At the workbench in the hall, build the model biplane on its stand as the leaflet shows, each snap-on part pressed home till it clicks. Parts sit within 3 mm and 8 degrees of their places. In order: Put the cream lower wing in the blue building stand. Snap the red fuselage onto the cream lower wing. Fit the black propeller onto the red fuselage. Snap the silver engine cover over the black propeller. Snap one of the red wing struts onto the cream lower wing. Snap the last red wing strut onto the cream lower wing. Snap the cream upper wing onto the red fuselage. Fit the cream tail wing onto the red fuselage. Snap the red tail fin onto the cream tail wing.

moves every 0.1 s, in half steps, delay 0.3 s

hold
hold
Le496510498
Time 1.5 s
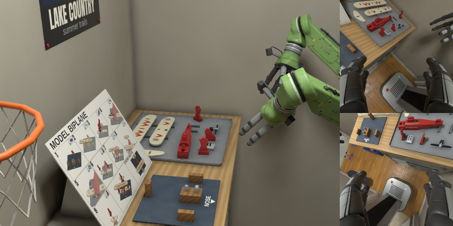C522 R589628606459584465484531594126t518426647i518574647m482574647r482426647e668614589 L567628536490569572583466545126t518574647i518426647m482426647r482574647e643614505

hold
hold
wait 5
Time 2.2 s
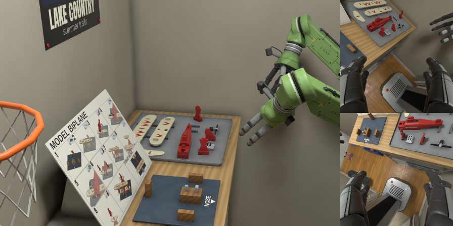C522 R589628606459584465484531594126t518426647i518574647m482574647r482426647e668615589 L567628536490569572583466545126t518574647i518426647m482426647r482574647e643615505

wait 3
B501501500
B507505497
B517511492
B529519486
B540526482
R487502495 B548532478
B553535476
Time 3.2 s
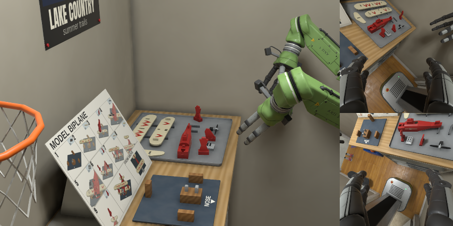C522 R587628606458584466485531594126t518426647i518574647m482574647r482426647e665615588 L564627537490569572584467543126t518574647i518426647m482426647r482574647e639615504

B555536475
B554535475
B549532477
B542528480
B533522484
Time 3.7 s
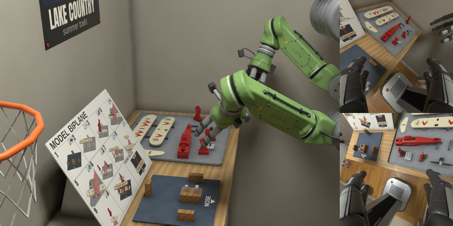C522 R560628602456584469493531595126t518426647i518574647m482574647r482426647e641615579 L532628535497569572587466536126t518574647i518426647m482426647r482574647e608615497

L508496501 B522515490
B510507496
hold
hold
hold
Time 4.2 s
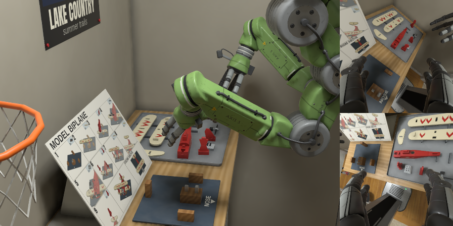C522 R543628602455585472499531595126t518426647i518574647m482574647r482426647e621615573 L511628536501569573589466531126t518574647i518426647m482426647r482574647e583615494

hold
hold
hold
hold
hold
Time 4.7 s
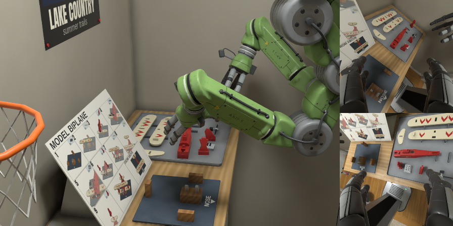C522 R545628602454584472499531595126t518426647i518574647m482574647r482426647e620615574 L513627537500569572589466531126t518574647i518426647m482426647r482574647e582615494

hold
hold
R482502512513496501500t500505500i500495500m500495500r500505500 L484468496499498513500
R460506525527492502500t500510500i500490500m500490500r500510500e483514526 L463438489498496527500
R441512534543486505500t500512500i500489500m500489500r500511500 L452422485499494534500
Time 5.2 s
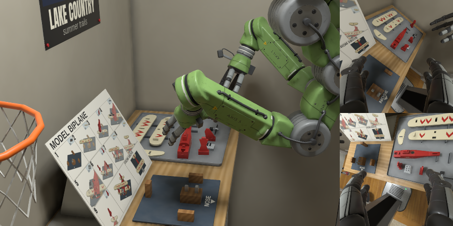C522 R544628602454584472499531595126t518426647i518574647m482574647r482426647e620615573 L512628536501569572589466531126t518574647i518426647m482426647r482574647e582615494

R431516541556480505500t500510500i500489500m500489500r500511500 L451422482499494534500
R425516545563474508500t500507500i500489500m500489500r500511500 L450420473497490533500
R425518547565468509500t500505500i500489500m500489500r500511500 L446420463497486533500
R422522548565462509500t500505500i500489500m500489500r500511500 L444426451498482532500
R419524551562456506500t500506500i500489500m500489500r500511500e489516506 L444432441497480529500e454500492
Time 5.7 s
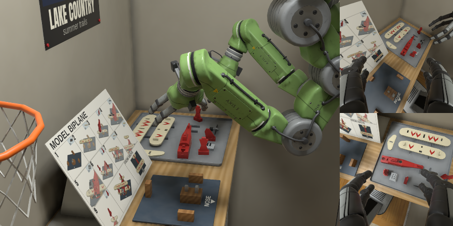C522 R532631610454588495486499599105t518440647i518560647m482560647r482440647e615620580 L502612533481568571593488536126t518574647i518426647m482426647r482574647e576615494

R415526556555448498500t500507500i500489500m500489500r500511500 L446442431495478524500e455500488
R413528560546444488500t500508500i500496500m500496500r500504500e465508516 L449452423494476519500e458496485
R411534561531442476500t500509500i500496500m500496500r500504500 L451460418496474516500e464494483
R413538560519442463500t500509500i500497500m500497500r500503500 L455464413497472512500e467492480
R421546552509446452500t500500499i500494499m500494499r500506499 L461472409496472509500e470492477
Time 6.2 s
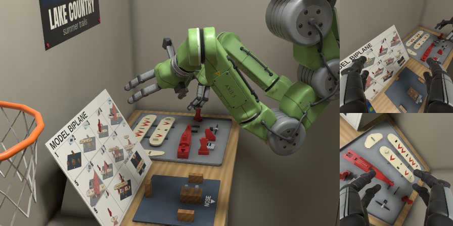C522 R510637624447583519452452573079t518449647i518544647m482544647r482456647e606625585 L486594518454562563585512551126t518574647i518426647m482426647r482574647e565613492

R435556543500452446500t500511499i500476496m500476496r500524496 L466474404495472507500e472492473
R456564529492460445500t500503500i500499500m500499500r500501500e425462536 L472476400496474505500e475490472
R475568518489468448500t500514499i500487498m500487498r500513498e394450548 L477480396498472504500e477490471
R490562509489478457500t500498500i500511501m500511501r500489501e419456534 L486482395498472504500e482490469
R496546505492486471500 L493482396497472503500
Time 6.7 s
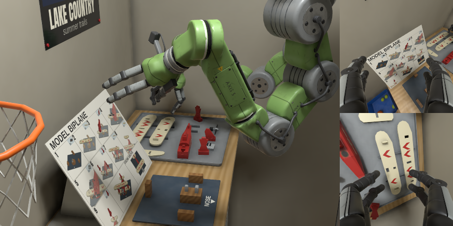C522 R490650636474596508411473536055t518460646i518531645m482531645r482469645e577616599 L475586495435559548570521568126t518574647i518426647m482426647r482574647e557611486

R503530499 L500482394497472501500
R503508499499498497500 L504484394499472502500
Re498498499 L511486394499472502500e491492464
R504498502 L518488397500474500500e495492464
L520488398498474499500e500488463
